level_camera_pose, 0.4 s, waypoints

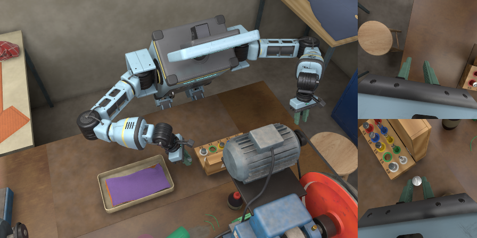R 23 1148 692, 47 88 0, -2 1 -100, 23. L 541 1126 884, 10 96 -25, -93 0 -37, 32. Base. Camera 1239, -1 78 62, 100 1 0
R506787423547588500498501400023 L635782471510596475407500463032 B500500500

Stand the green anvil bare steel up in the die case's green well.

R509787435541589478452501412000
